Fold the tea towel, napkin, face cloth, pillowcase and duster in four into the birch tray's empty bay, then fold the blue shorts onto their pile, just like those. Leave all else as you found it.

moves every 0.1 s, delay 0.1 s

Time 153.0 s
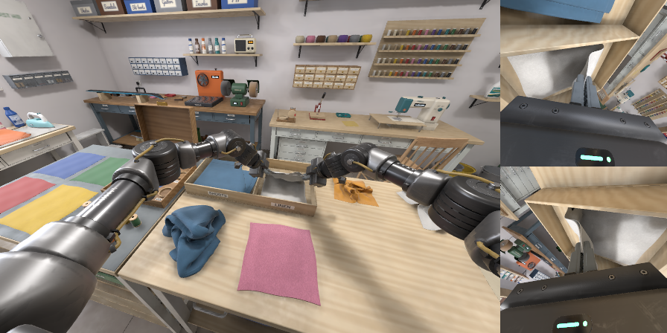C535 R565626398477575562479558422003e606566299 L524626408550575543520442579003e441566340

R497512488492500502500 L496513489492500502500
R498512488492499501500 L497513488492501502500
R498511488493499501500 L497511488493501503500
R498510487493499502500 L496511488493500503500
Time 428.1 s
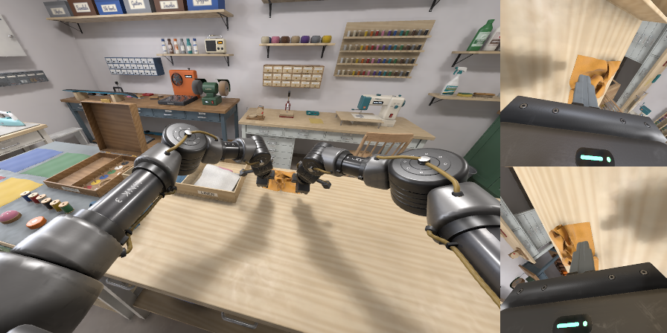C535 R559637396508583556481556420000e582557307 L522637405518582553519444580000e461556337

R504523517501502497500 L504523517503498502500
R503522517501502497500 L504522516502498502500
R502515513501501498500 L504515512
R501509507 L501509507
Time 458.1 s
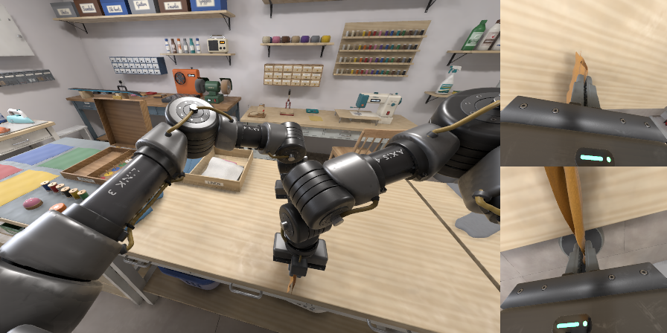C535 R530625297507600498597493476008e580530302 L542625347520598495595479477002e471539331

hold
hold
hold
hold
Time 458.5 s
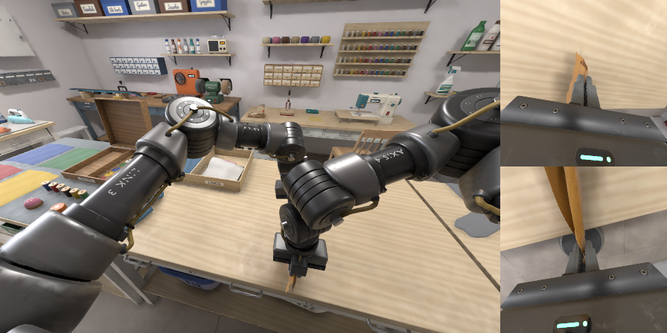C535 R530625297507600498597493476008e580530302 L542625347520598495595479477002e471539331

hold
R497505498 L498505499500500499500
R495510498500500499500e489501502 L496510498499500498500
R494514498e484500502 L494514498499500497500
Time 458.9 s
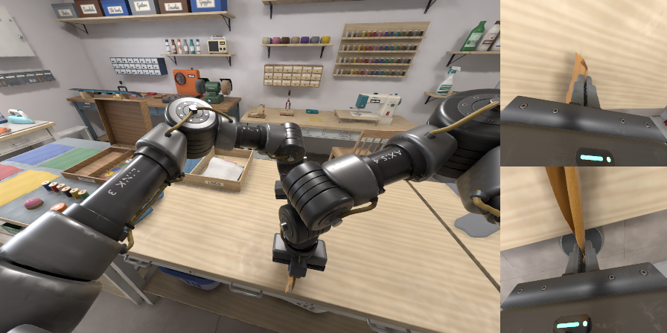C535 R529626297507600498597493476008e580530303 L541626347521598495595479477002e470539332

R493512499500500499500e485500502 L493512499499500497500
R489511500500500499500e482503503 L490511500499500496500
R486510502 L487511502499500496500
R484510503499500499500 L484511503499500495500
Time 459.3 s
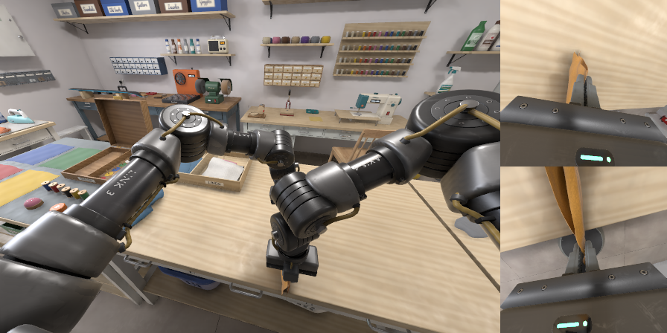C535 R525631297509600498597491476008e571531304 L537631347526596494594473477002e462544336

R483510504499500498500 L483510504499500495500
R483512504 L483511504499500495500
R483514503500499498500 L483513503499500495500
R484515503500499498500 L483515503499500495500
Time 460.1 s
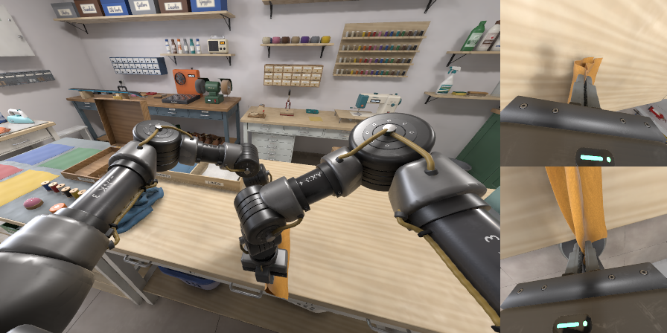C535 R513642300514599497596485477008e554541306 L525642350539592491589460478002e442555340

R489513502499500497500 L489513502499500495500
R489512502 L490512502499500495500
R491510502500500498500 L490510502499500495500
R492510502500500498500 L491510502499500495500
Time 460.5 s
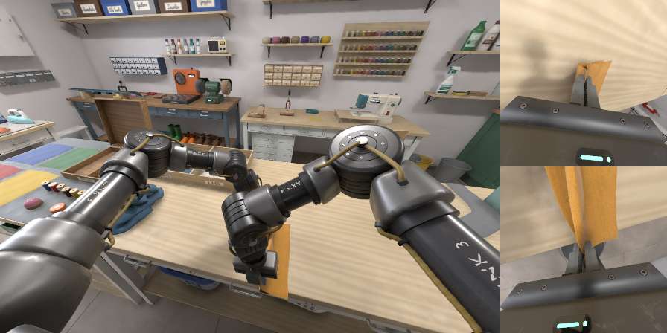C535 R508647301518598496596482477008e547545306 L521647351544589489586454479002e435560340

R493509502500500498500e487512499 L493509502499500495500
R495506501e493511500 L496506501
R498502500500500499500e497504500
L500500500
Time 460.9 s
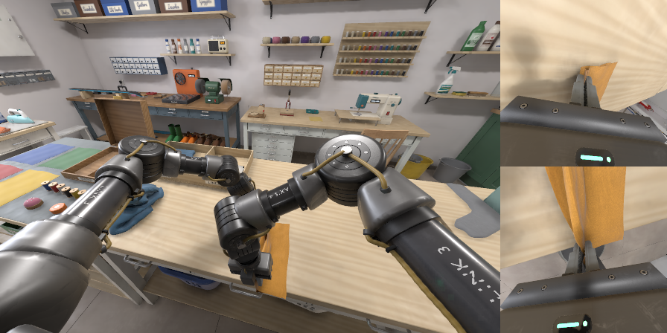C535 R506649301520598495595479477008e544548306 L519649352548587488584450479002e431563340

hold
hold
hold
hold
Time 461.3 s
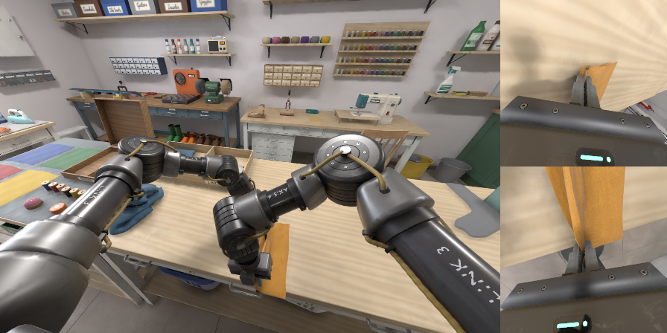C535 R506649301520598495595479477008e543548306 L518649352548587488584450479002e431563340

hold
R500499500500500501504 L501499500500500500510
R500498500500500503508 L501498500500500500511
R500498500501500504500 L500497500
R501498500501500503509 L500497500500500500509
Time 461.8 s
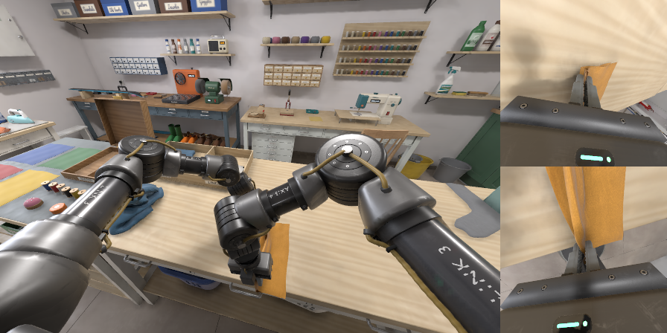C535 R506649301519598495595481477015e545548306 L519649352548587488584450479011e431563340

R501498500501500503500
R500496500501500503500 L500497499
R501489499501500504500 L501489499
R502482499501500504500 L503481499
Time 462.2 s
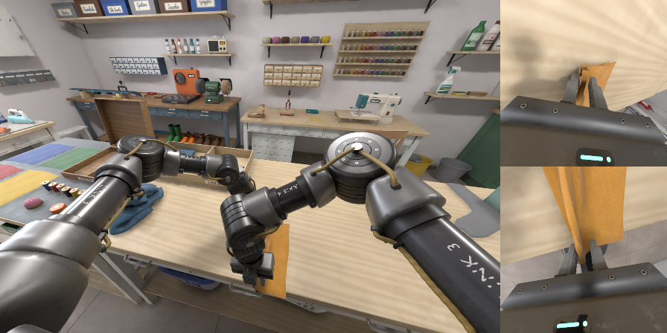C535 R506648301514599497596485477024e548547307 L519648352548587488584450479020e431562340

R503477499501500504500 L504476499
R505477499500500503493 L504477499499500500495e500483500
R511483502499500500500 L508483501
R518491505499500496485 L513491502500500500490
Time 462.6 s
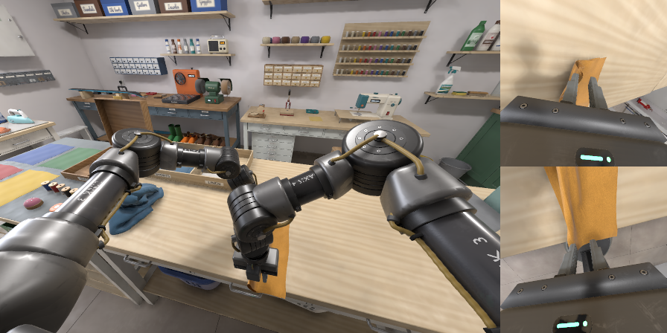C535 R507640301509600498597491476024e554542307 L520640352548587488584450480019e430557340

R522496507499500494500 L517496502
R524496507499500494491 L518496502500500500492
R523496506498500495500 L517496502
R522496505498500495500 L516496502
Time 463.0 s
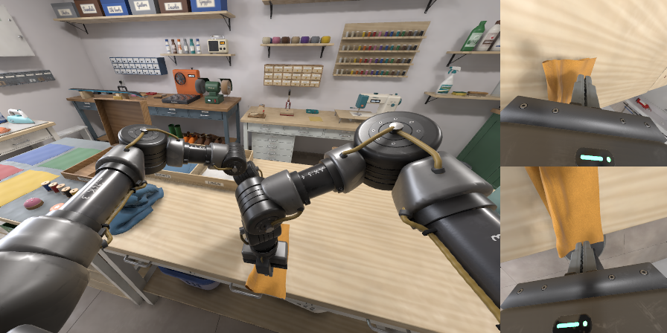C535 R515637303515599497596485477000e558539306 L525637352548587488584450480000e436556340

R514497504499500496500 L511498502
L505499501
hold
hold
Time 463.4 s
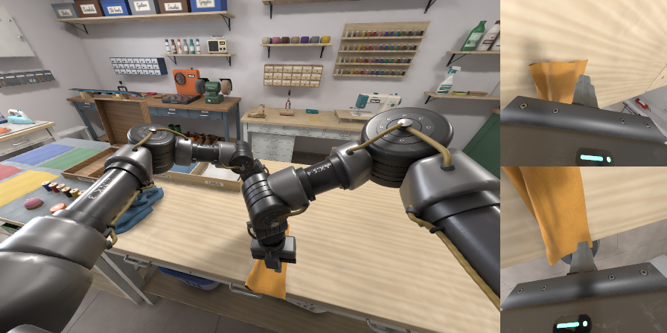C535 R521636305520598495595479477000e560537306 L530636353548587488584450480000e440555340

R500500500
R501499500500501501510 L499499499500499500510
R504496502501506504507 L495496500497495500507
R507492504502511507510 L491493500495491501510
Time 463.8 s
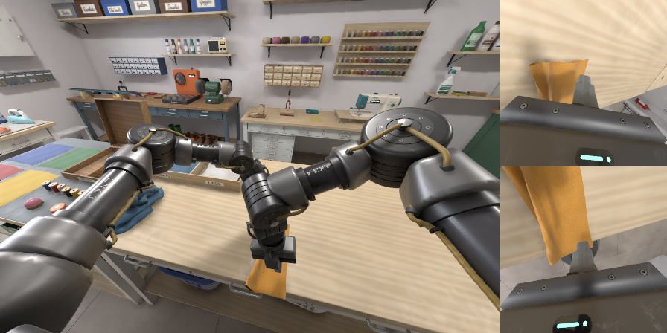C535 R521636305520598495595480477000e560537306 L530636353548587488584450480000e440555340

R509490506502515508500 L488492501493488502500
R510490506502515509511 L488492500493488502505
R510490505502515509500 L488491500493487502500
R510490505503515510505 L488491500493487502505
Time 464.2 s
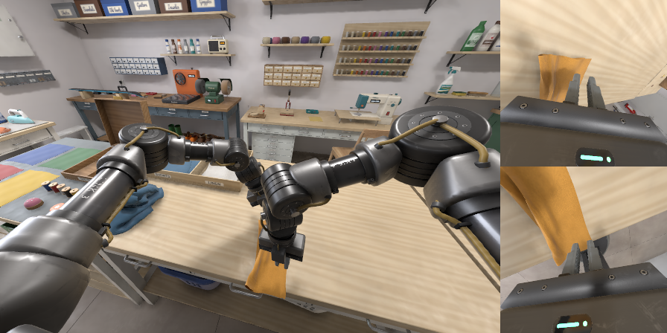C535 R524633307509600495591490460015e573537305 L526634353548587488587451497015e436555340

R509490506503516510500 L487491500493487502500
R509490506502516509505 L487491500493488502505
R509490505502515509500e534498490 L488491500493488502500
R510490505502515509505 L487492501493488502505
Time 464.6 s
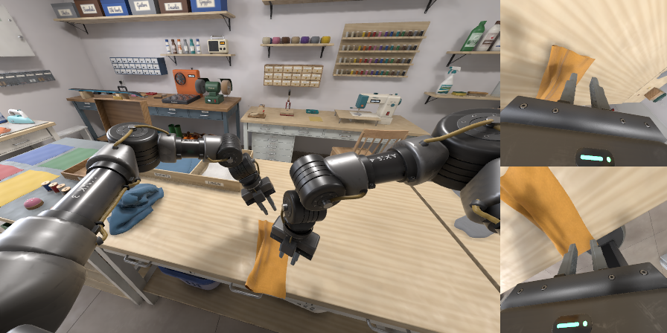C535 R529628309493600499579505439025e591537302 L520629353548587488587454519025e429554340

R510490505502515509500 L488491500493488501500e487495498
R509489506502515509505 L488490500493487501505
R509489506502515510500 L488491500493487502500
R509490506502515510505 L487492500493488502505
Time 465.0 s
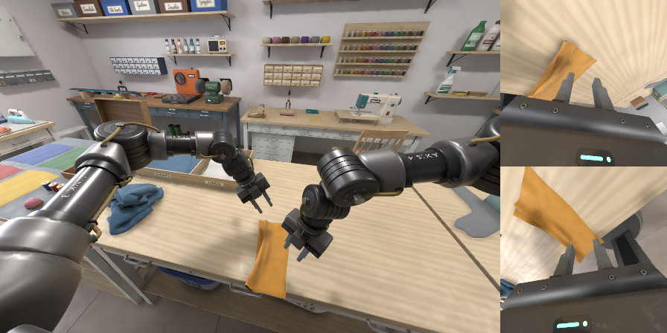C535 R533624312481598505563516424035e604537297 L515626354548587489583459538035e424552339

R510490506502515510500 L488492500493488502500
R509491506503515509503 L488492500494487502503
R507495510506515508500 L490496498499486499500
R505501515510514506504 L492500494505485496504
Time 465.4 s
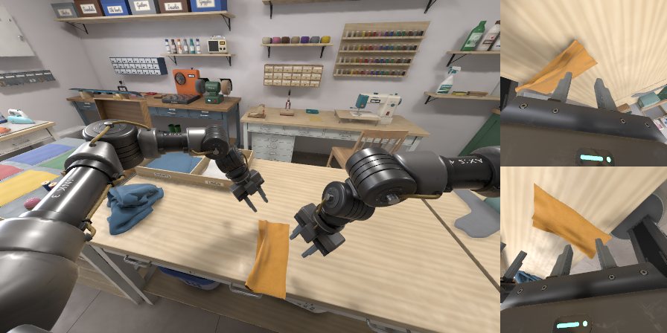C535 R536620314470594514543526414043e615540291 L510623354548587490575465556043e418552338

R504504518512514505500 L493502492509484494500
R503504518512514505503 L494501493509484494503
R504504518512514505500 L494502493509484494500
R505504518513514505503 L495502493509484494503
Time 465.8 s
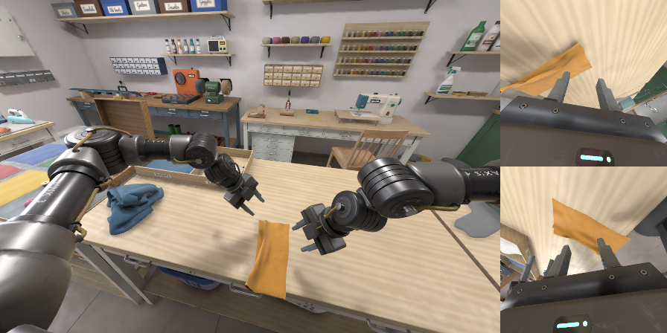C535 R538621320468589532526540412050e619543290 L508623351554584508561455565050e411555336

R505504518513514505500 L495502492509484494500e492506498
R504504518512515506504 L494502493509483494504
R504504518512515506500e496512505 L494503493509483494500
R504504518512514505503 L494503493509483494503
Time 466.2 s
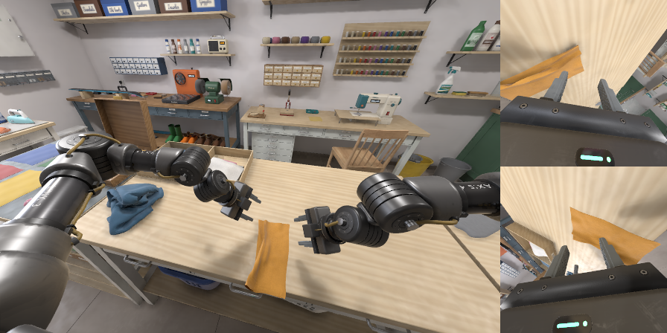C535 R540623328471580552506556417057e619549290 L506624349556577530541442570057e406558335

R504504518512514505500 L494502493509484495500
R504504517512513505500 L494501493508485495500
R502503511508509503500 L497500496506490496500
hold
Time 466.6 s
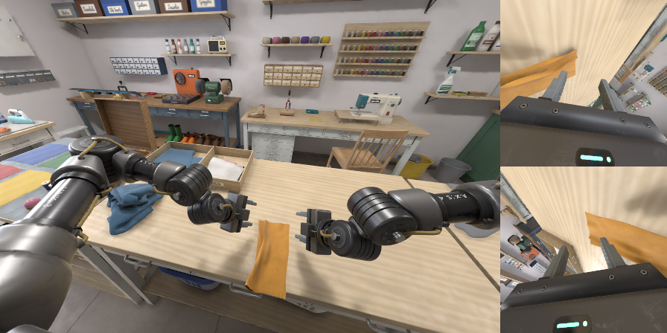C535 R542625335477568570486569429060e617555293 L503625346553568551520431570060e411560337

hold
L499501500
hold
R501500500 B497500500
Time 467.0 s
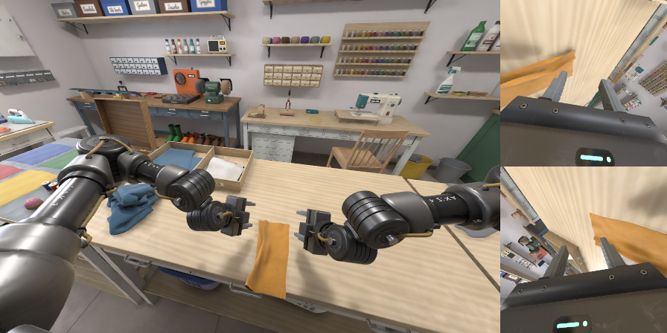C535 R542625336479566572483571431060e615555294 L503625345552565555516429569060e413560337

B487500500
L500499499 B473500500
B459500500
B448500501
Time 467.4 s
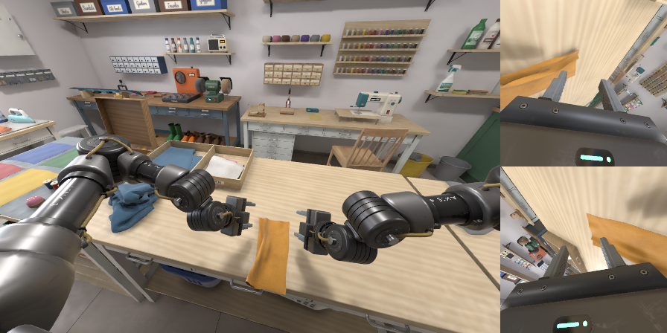C535 R542626335479566572483570431060e615555292 L503626345552566554517430569060e412560335

B440500501
B436500501
B437500500
B441500501
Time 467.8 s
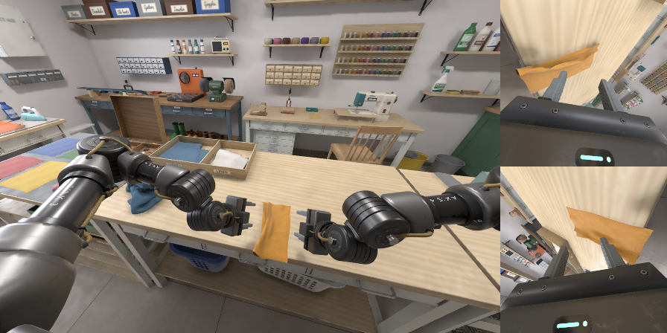C535 R542625336479566572483571431060e614555291 L503625345552565555516429569060e412560334

B449500501
B459500501
B472500500
B486500500
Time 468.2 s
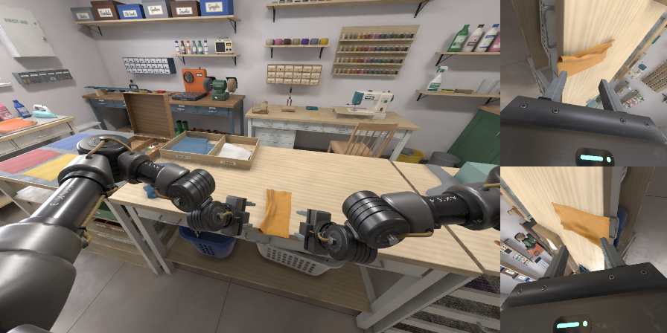C535 R542625336479566573483571431060e615555295 L503625346552565555516429568060e413560338

hold
hold
hold
hold
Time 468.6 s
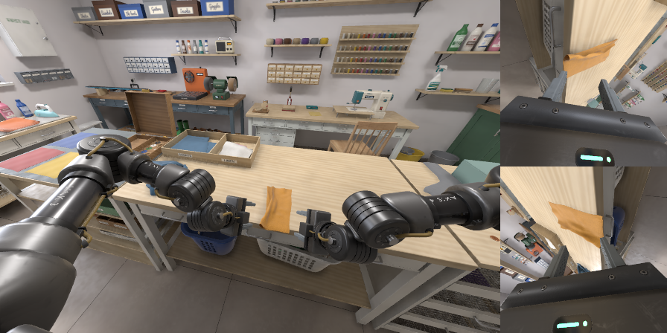C535 R542625336479566572483570431060e615555293 L503625345552565555516429569060e413560336

hold
hold
hold
hold
